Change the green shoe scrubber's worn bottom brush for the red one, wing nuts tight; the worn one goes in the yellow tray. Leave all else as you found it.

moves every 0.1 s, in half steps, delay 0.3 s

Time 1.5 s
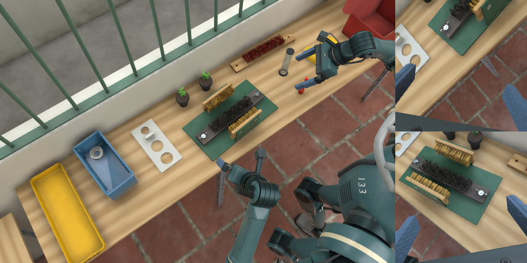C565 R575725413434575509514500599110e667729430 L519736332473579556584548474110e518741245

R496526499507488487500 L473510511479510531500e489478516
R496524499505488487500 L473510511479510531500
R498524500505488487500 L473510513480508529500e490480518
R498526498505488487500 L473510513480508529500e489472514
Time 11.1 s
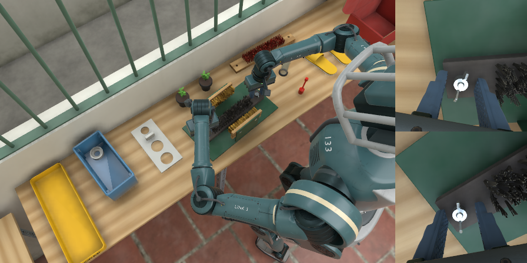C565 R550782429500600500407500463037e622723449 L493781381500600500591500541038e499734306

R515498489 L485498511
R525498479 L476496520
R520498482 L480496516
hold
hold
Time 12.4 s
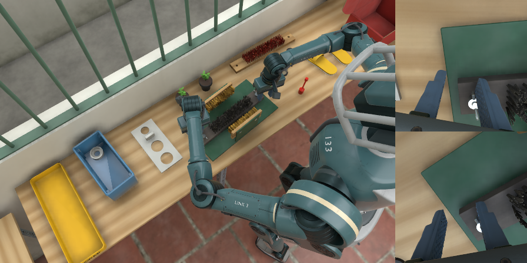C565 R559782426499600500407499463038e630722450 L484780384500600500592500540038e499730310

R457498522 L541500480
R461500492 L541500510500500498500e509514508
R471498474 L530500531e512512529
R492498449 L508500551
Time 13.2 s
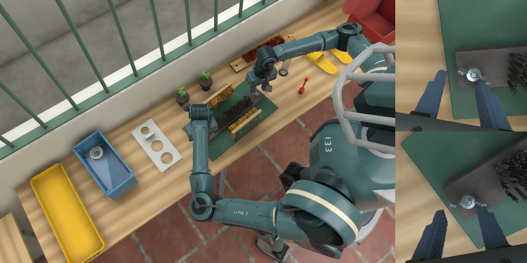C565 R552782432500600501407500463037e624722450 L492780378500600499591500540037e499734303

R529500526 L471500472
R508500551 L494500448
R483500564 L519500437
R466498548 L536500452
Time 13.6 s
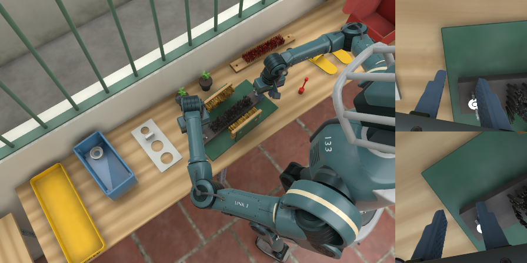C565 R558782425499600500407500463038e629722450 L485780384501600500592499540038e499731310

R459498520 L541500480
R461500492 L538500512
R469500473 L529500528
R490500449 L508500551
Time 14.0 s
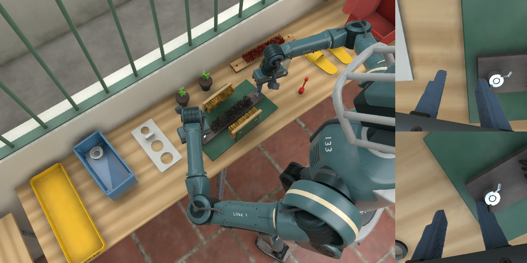C565 R557782436500600500407500463037e630721451 L486780373500600501591500541037e497733298

R515500436 L484500566
R533500448 L462500554
R542500476 L456500524
R540500506 L461498492
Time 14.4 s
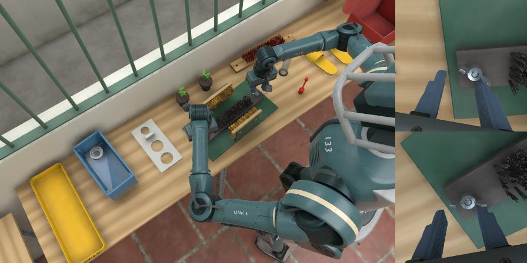C565 R552782432500600501407500463037e624722450 L492780377500600500591500540038e498734303

R531502527 L469498471
R508500551 L494498450
R483500564 L517500438
R464498548 L536500454
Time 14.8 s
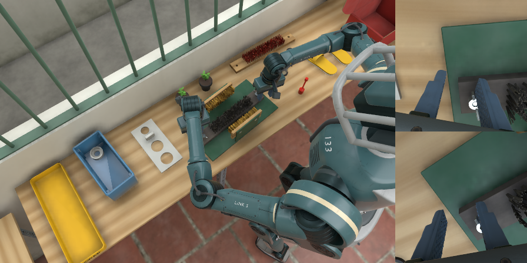C565 R558782425499600500407500463038e629722450 L485780384501600500592499540038e499731310

R459498522 L541500478
R461500492 L541500510
R469500473 L531500529
R492500449 L508502551
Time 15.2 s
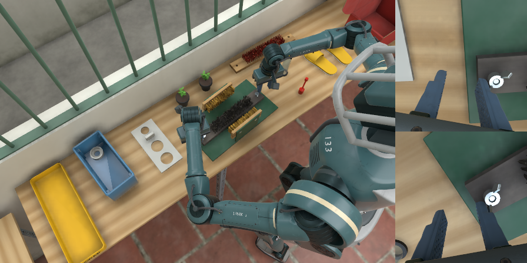C565 R557782436500600500407500463037e630721451 L486780373500600501591500541037e497732299

R517500436 L482500566
R535500448 L463500552e511488555
R541500478 L457498522
R540500506 L461500492
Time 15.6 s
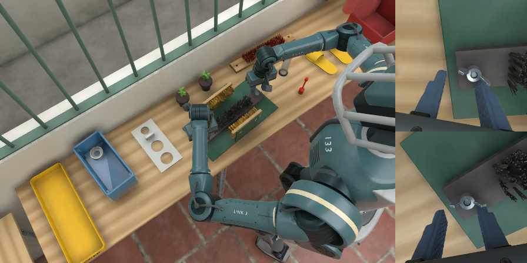C565 R552782432500600501407500463037e624722450 L492780377500600500591500540038e498733303

R531502527 L471498472
R508500551 L494500448
R483500564 L517500436
R463498550 L536500452
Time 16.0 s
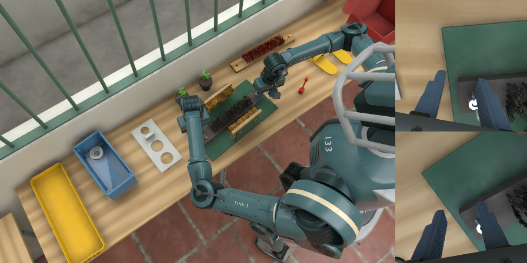C565 R559781426499600500407500463038e629722450 L484780384501600500591499540038e499731310

R459498522 L542500482
R461500492 L540500512
R471500474 L529500528
R492500449 L508502551
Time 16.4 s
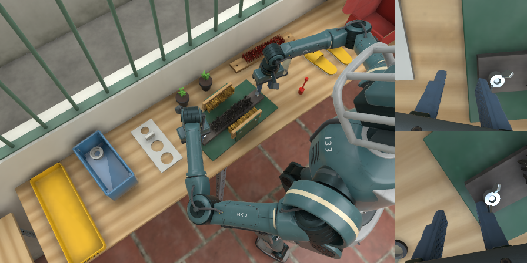C565 R557782436500600500407500463037e630721451 L486780373500600501591500541037e497733298

R513500435 L486500567
R516500450 L481498551
hold
R503500496 L497500504
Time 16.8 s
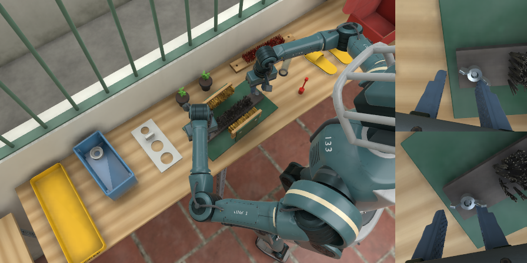C565 R552781432500600501407500463037e624722450 L492780377500600500591500540037e499733303

hold
hold
R487502514500516500500 L513502488500516500500
R475504521500536500500 L525502479500534500500
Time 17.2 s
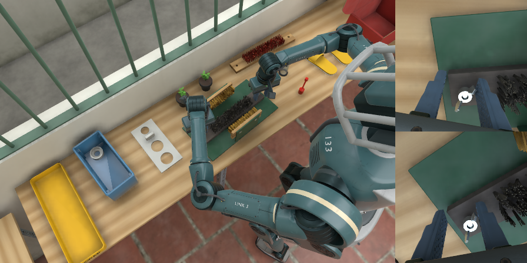C565 R554781425500600500407500463037e624723449 L489780384500600500591500540038e499732309

R480502518500562500500 L520504482500554500500
R493502507500576500500 L508502491500562500500
R500500502500554500500 L502500498500544500500
R500500500500522500500
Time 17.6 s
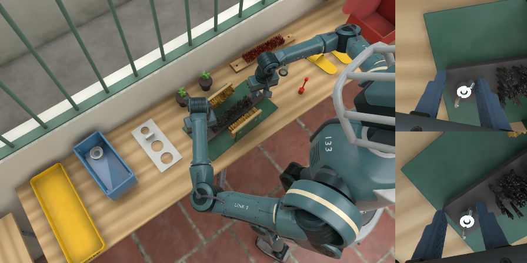C565 R552782427500600500405500470037e623724449 L491780383500600500594500534038e499732307

L500500500500502500500
R500500500500500500462 L498498500500500500462
R500500500
L500500500
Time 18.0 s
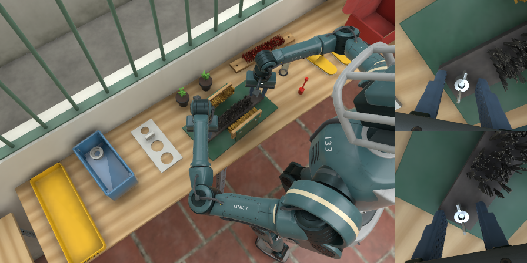C565 R551782428500600500400500510037e622725448 L493780381500600500600500501038e498731306

hold
hold
hold
hold
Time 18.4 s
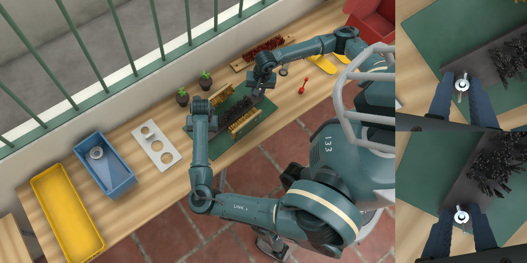C565 R551782428500600500401500511019e622725448 L493780381500600500600500500016e498731306

R500496500 L498496500
R500494500 L498494500
R500494500 L498494502
hold
hold
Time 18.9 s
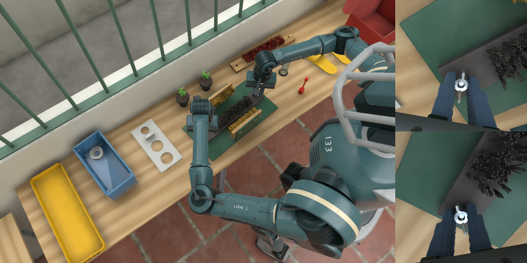C565 R551782428500600500401500510015e622725448 L493780381501600500600499500015e498731306

hold
R500490500 L498488500
R502482498500502500500 L500478498502504502500
R507480493500510500500 L504476493502514502500
R513484486500520500500 L511486486500524500500e497502487
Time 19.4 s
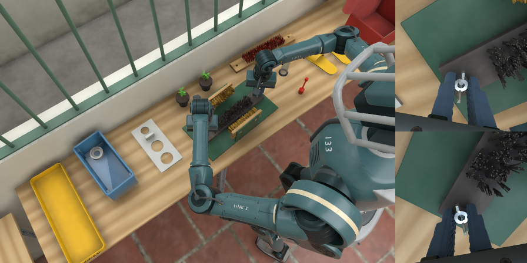C565 R551781428500600500401500510015e622725448 L493779381501600500600499500015e498730306

R518490483500530500500 L517494479498532500500
R520496480498534500500 L517498475498538500500
R523500476498536500500 L517498475500540500500
R523500476500536500500 L519500475500540498500
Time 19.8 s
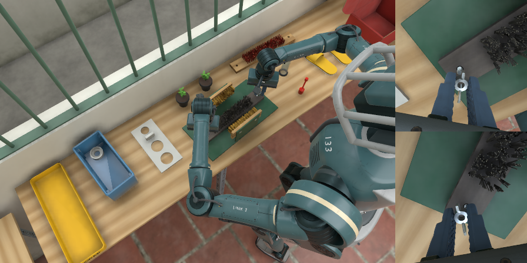C565 R552777427500600500402500518015e623724449 L494775379499600501600501491015e497729304

R523502478500536500500 L519502475500540498500
R521504478500536500500 L517504475500538500500
R520516480500538500500 L517512475500538500500
R518528481500536500500 L515526478500538500500
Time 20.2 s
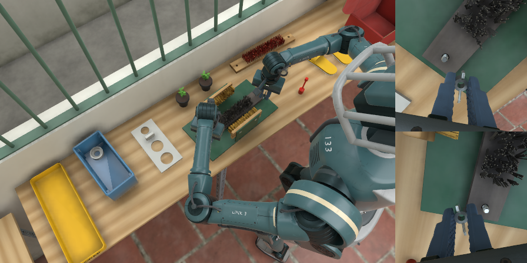C565 R557777422500600500411500545015e626725449 L498775374500600500592500461015e495729299

R515540485498534500500 L514538482500538500500
R511542488500528500500 L511542486500534500500
R507534493500522500500 L506534491500524500500
R503522496500512500500 L503524496500516500500
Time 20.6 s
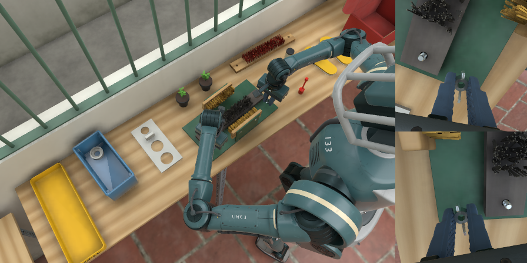C565 R561781418500600500425500566015e629728448 L501779369500600500578500437015e495730295

R500510500500506500500 L500512500
hold
hold
hold
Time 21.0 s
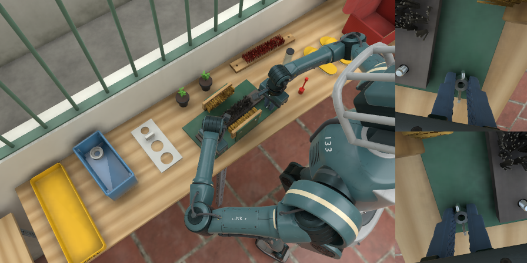C565 R562787417500600500435500576015e631731446 L502785367500600500566500425015e495731292

R500500500500500500516 L500500500500500500516
hold
hold
hold
R500492500 L500492500
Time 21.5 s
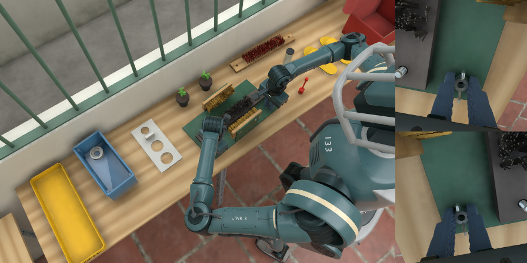C565 R562787416500600500435500576015e631731446 L502785367500600500566500425016e495731292

R500478502 L500478500
R502454509497500504538 L499460506503500496532
R504430519494500509500 L495444513507500493500
R509414535487502516500 L493440523513500486500
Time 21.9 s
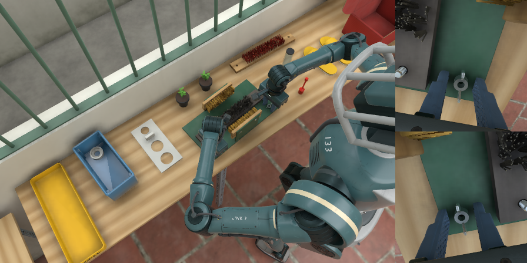C565 R562787416500600500435500576031e631731446 L502785367500600500566500425031e495731292

R512412551481504523500 L491452533519500477500
R516412562476504528500 L487462542524500472500
R517414567476504530500 L484466546524500470500
R517416567476504530500 L486468546524500470500
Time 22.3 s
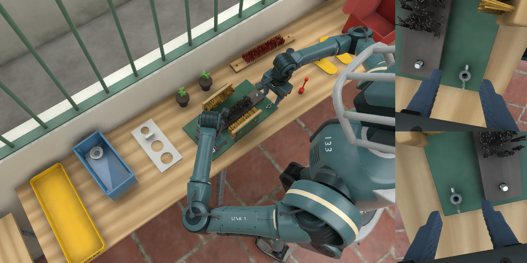C565 R563774420494600496436499577055e636725449 L502775370505600505566501425053e494728292

R515416566476506530500 L486468546526500473500
R513430556481504525500 L488474536521500478500
R510450541486502518500 L493480525516498483500
R506472522492502509500 L497488516508498489500
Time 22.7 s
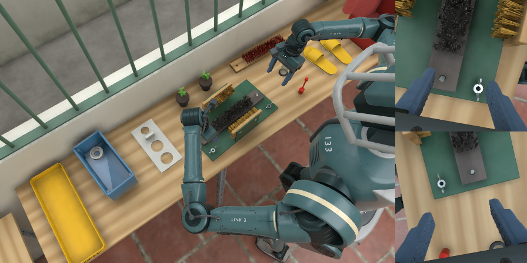C565 R567755434473594480438499579069e655713450 L499767379526594522566500425063e494728293

R502488509495502503500
hold
hold
hold
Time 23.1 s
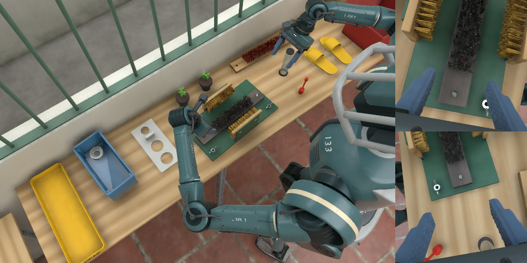C565 R569744443460587471440500580069e664706448 L498763385537587533566500425063e494729295

hold
hold
R500502498 L500502498
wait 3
R503500513500500500512 L511512508
